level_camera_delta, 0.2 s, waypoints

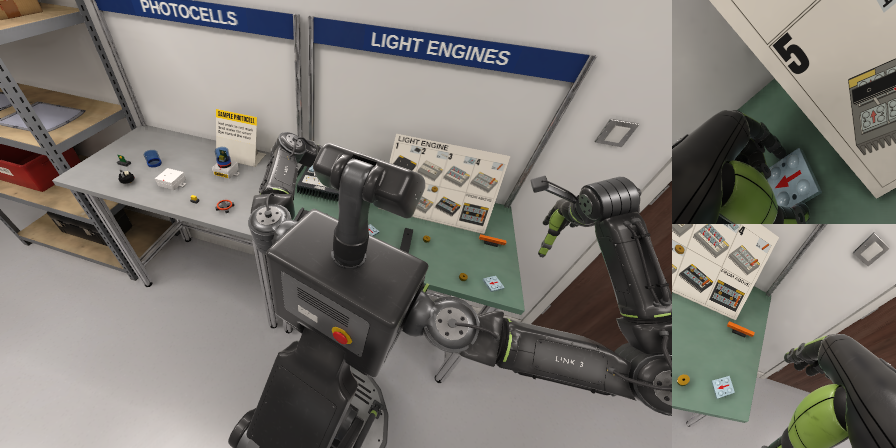R 524 523 514, -1 100 1, 54 0 84, 96, tips 15 -12 123, 21 106 124, 4 106 125, -13 107 122, -28 104 102. L 175 856 1045, 0 100 0, -33 0 -94, 32, tips 15 -15 124, 15 -80 125, 6 -44 74, -10 -40 66, -22 -39 60. Base. Camera 870, 4 70 71, 100 -5 0

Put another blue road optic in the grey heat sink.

R500500500500500500500 L499501499499500500483t500493499i501508499m500500500r500499499l501500499 B500500500
